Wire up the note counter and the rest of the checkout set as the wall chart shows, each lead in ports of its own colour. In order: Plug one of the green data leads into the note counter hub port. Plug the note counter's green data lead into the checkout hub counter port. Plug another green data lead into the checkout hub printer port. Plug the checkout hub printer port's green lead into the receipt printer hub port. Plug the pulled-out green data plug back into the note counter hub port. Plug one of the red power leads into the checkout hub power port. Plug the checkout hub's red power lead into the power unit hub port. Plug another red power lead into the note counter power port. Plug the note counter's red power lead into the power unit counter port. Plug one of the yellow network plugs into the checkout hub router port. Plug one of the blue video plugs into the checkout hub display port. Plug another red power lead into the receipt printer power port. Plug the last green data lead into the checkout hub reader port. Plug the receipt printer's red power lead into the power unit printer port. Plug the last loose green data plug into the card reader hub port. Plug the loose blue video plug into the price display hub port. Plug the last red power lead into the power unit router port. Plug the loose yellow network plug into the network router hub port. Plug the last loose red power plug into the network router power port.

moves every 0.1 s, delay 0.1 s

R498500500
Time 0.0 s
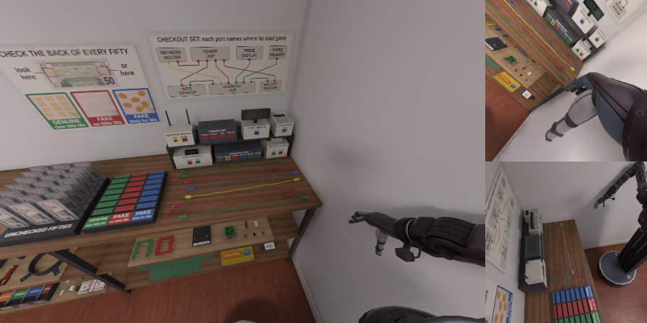C540 R591624307500600500476500597081t513490603i518589604m503590605r489590602l476588586e609533239 E486540

Rm500499500
Ri498500500m500484499r500491501l500498501
Ri496500500m500463488r500464495l502480506
Ri496500500m501452468r502446473l505455497
Ri497500500m502463463r502455456l506448474
Rm502483472l504465460
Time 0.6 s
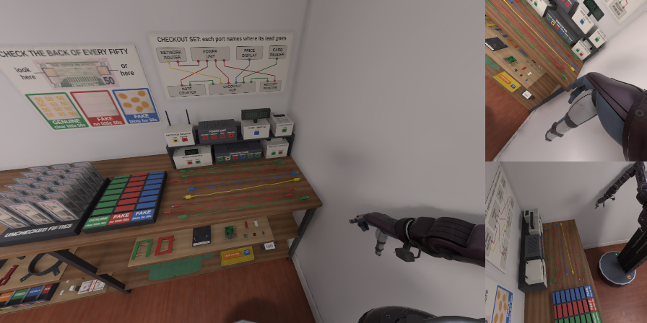C540 R591624307500600500476500597062t513490603i514589604m504541578r491537579l480545584e609533239 E486540

Rr501496480
Rm500498494l500499487
Rm500500496r500500498l501500498
Rr500501496l500501498 E490501
R499500500r500501497l500501497 E465505
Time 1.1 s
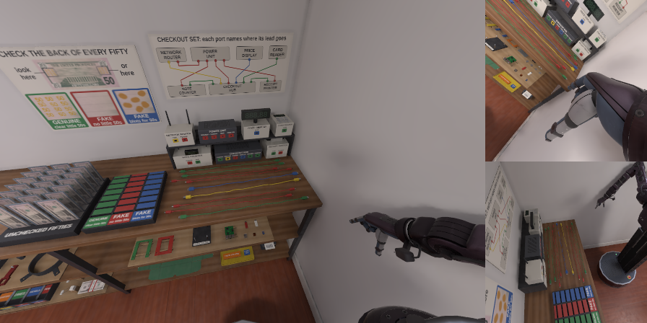C540 R591624308500600500475500597061t513489603i513589604m505537563r492533558l482532552e609533240 E486540

E431509
Rr500500499 E401513
E386515
E390515
E414512
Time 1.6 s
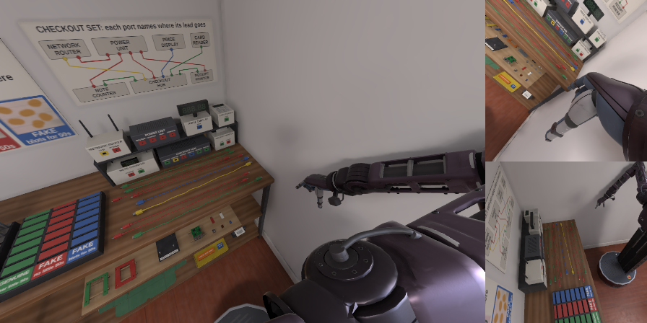C544 R544622342500600500434500575061t513489603i513589604m505537563r492534556l482533550e591532290 E458544

E448507
hold
hold
hold
hold
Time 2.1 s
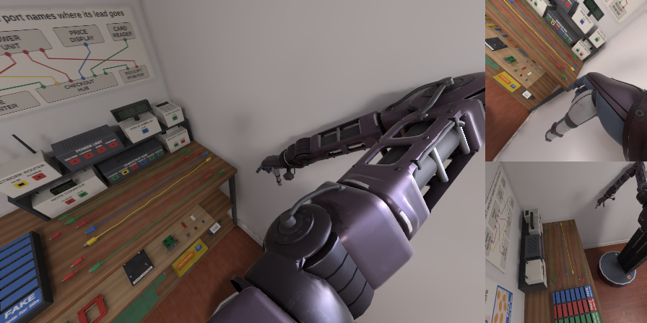C545 R523622348500600500421500562061t513489603i513589604m505537563r492534555l482533550e579531306 E448545

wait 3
B504503504
B510508509
B517514515
B524519520
B530524525
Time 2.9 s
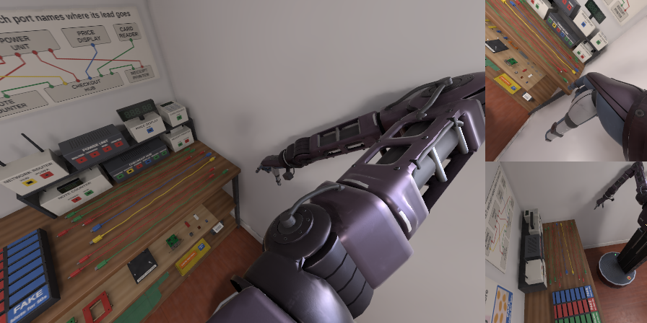C545 R522622348499600500421500562061t513489603i513589604m505537563r492534555l482533550e575532306 E448545

B535528530
B539533535
B543536539
B546539542
B550542545
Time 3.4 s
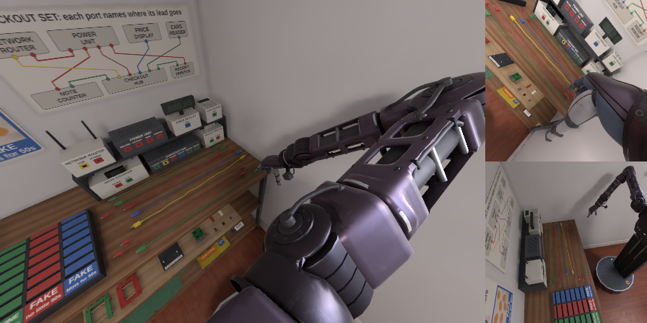C545 R522622348500600500421500562061t513489603i513589604m505537563r492534555l482533550e573531307 E448545

B552545546
B554546548
B555547549
B555547549
B554546549
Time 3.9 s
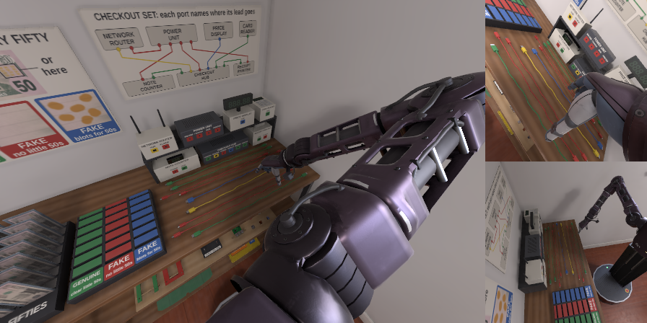C545 R523622348500600500421500562061t513489603i513589604m505537563r492534555l482533550e574531307 E448545

B553545548
B551543545
B548540542
B545538540
B540534536
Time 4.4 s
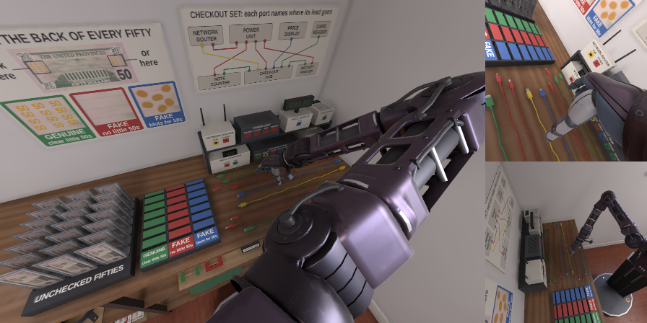C545 R523622348500600500421500562061t513489603i513589604m505537563r492534555l482533550e575531306 E448545

B535530532
B530524527
B525520521
B519515516
B512509510
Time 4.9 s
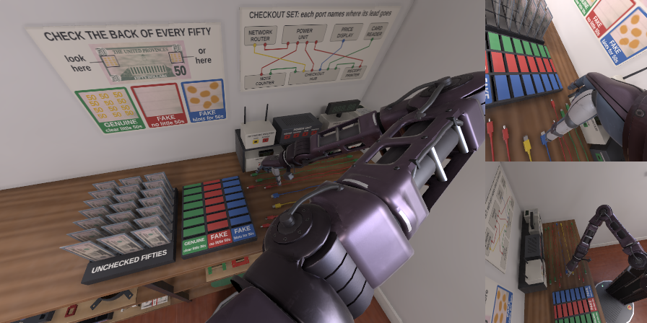C545 R523622349500600500421500562061t513489603i513589604m505537563r492534555l482533550e578531306 E448545

B506504505
hold
hold
hold
hold
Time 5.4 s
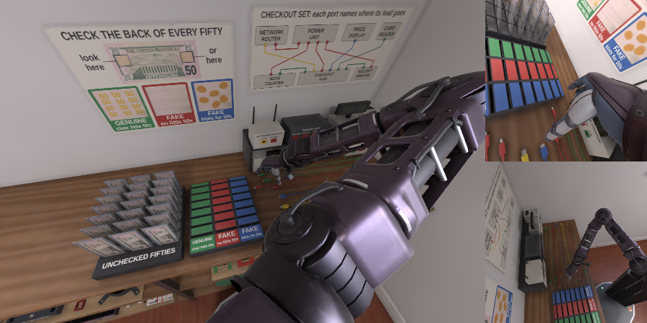C545 R523622349500600500421500562061t513489603i513589604m505537563r492534555l482533550e578531306 E448545

hold
hold
hold
hold
R498500499500501500500
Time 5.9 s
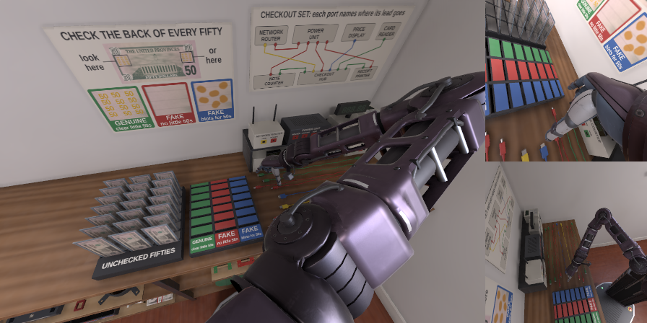C545 R523622348500600500421500562061t513489603i513589604m505537563r492534555l482533550e579531306 E448545

R496500499498503501500
R493499499495506503500
R489499499492509506500
R485499500489513508500e492498510
R482498500486517509500e490498512
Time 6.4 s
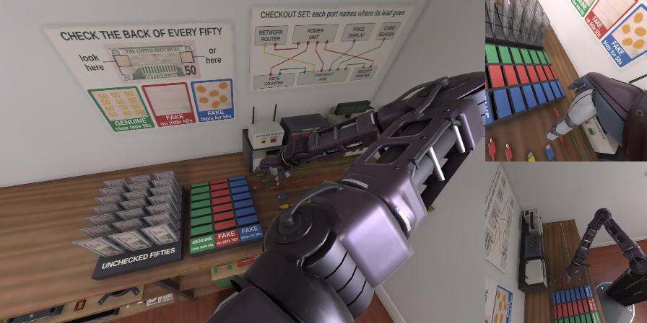C545 R519621348493599492428501570061t513489603i513589604m505537563r492534555l482533550e577531308 E448545

R478498500483521511500e489499513
R474498499479525513500e488501514
R471497500475529515500e487503515
R468497501472532516500e487505516
R465498502469536517500e486507517
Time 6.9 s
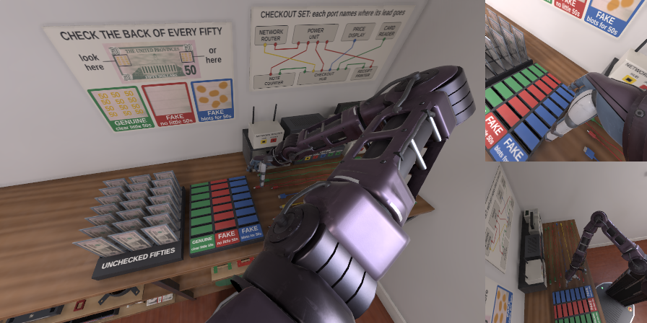C545 R506619348461586466463519591061t513489603i513589604m505537563r492534555l482533550e571532315 E448545

R464498503466539518500e486509517
R464499505462543518500e486512517
R465500507458546519500e486515516
R467502508453549519500e487518515
R471505510449552519500
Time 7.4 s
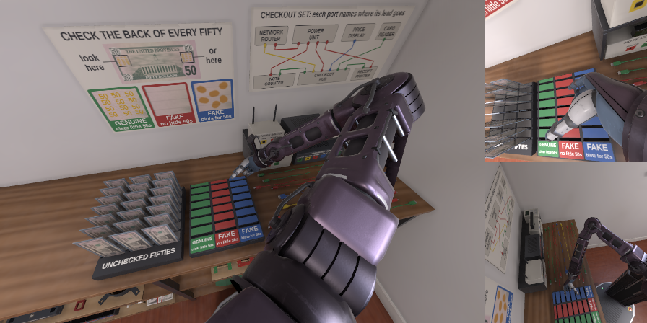C545 R487618351412539472512574566061t513489603i513589604m505537563r492534555l482533550e564538324 E448545

R476509512446555519500
R482514512443558519500
R489518511440559518500
R495522509437560518500
R498523506436561519500
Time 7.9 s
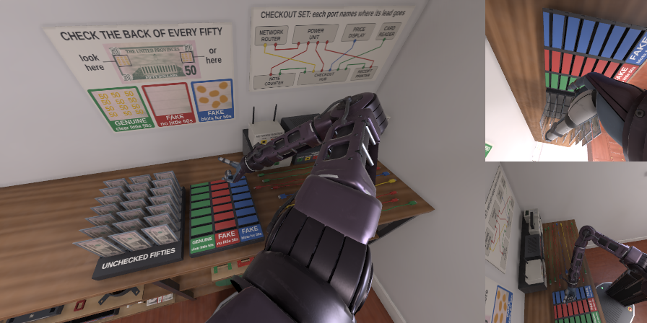C545 R478624360414515548493590458061t513489603i513589604m505537563r492534555l482533550e560551328 E448545

R493514502445554522500
R488501502460544524500
R488490503467539525500e517541483
R496484502465539526500
R506480502462540528500
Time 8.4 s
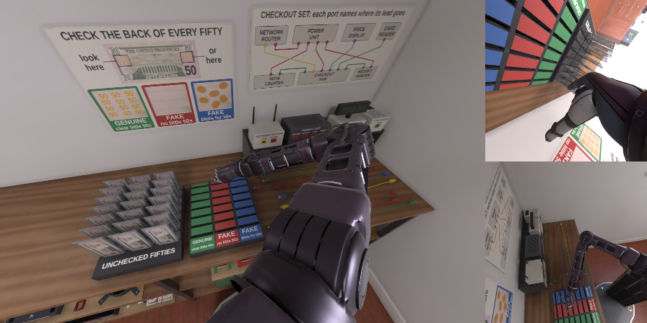C545 R476628363460548578418520446061t513489603i513589604m505537563r492534555l482533550e567569322 E448545

R519480507460543528500
R535484514459546527500e523536460
R549491515458546525500e520538455
R556497508458543524500e517536452
R558500497459539523500e514531451
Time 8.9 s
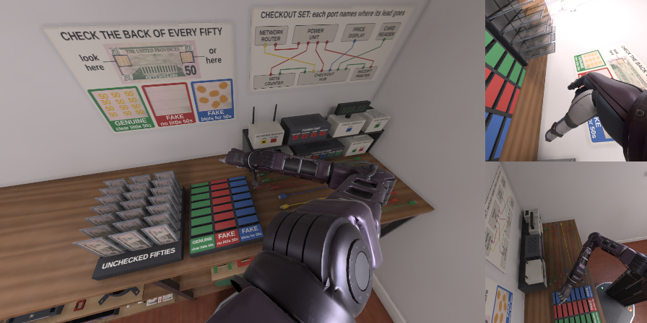C545 R493621368482586548413463532061t513489603i513589604m505537563r492534555l482533550e578587301 E448545

R555500488462534522500e510526452
R553502482465528521500e507521454
R552507482470522517500e506515460
R550512484475517513500e505508468
R546512486479513512500e504505473
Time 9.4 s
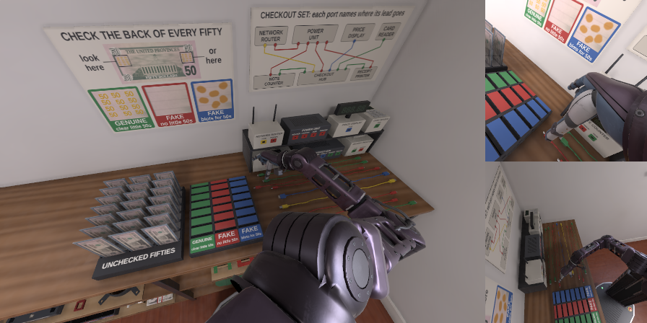C545 R522623359461592503458479588061t513489603i513589604m505537563r492534555l482533550e582597279 E448545

R541509486483510511500e502503477
R534506486487508510500e502501480
R528503486490507510500
R523501488492505509500
R518500490495504507500
